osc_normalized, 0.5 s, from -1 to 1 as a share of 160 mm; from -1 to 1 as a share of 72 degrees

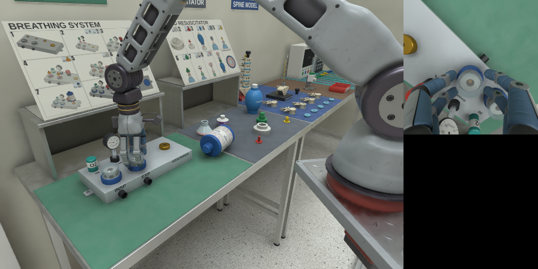R 746 -317 80, -1 -1 -100, 9 100 -1, 50, tips 18 -33 146, 18 33 146, -18 33 147, -18 -33 146. Base. Camera 633 385 472, -12 -90 -42, -99 13 0

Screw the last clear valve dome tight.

[0.000, 0.000, 0.000, 0.008, 0.004, 0.670, 0.38, 0.000, 0.031, 0.000, 0.000, -0.045, 0.000, 0.000, -0.042, 0.001, 0.000, 0.035, 0.000, 0.000, 0.000, 0.000]
